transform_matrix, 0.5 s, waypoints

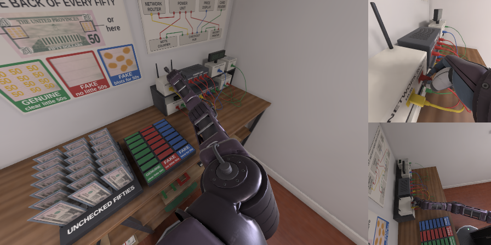R 582 -622 217, 58 -16 -80, -28 -96 -1, 2, tips 14 31 104, 13 53 106, 5 38 53, -8 36 47, -18 35 43. Base. Head -52 45. Camera 101 -68 623, 43 -56 -71, -79 -62 0
matrix: 0.764 -0.279 0.581 0.582 -0.231 -0.960 -0.157 -0.622 0.602 -0.015 -0.799 0.217; gripper: 0.002; thumb: 0.014 0.031 0.104; index: 0.013 0.053 0.106; middle: 0.005 0.038 0.053; ring: -0.008 0.036 0.047; little: -0.018 0.035 0.043
base: 0.000 0.000 0.000
head: -0.908 0.784

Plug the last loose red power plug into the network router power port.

matrix: 0.765 -0.279 0.580 0.560 -0.232 -0.960 -0.156 -0.617 0.601 -0.016 -0.799 0.239; gripper: 0.021; thumb: 0.013 0.015 0.104; index: 0.013 0.063 0.105; middle: 0.005 0.036 0.061; ring: -0.008 0.034 0.051; little: -0.018 0.033 0.047
head: -0.906 0.784
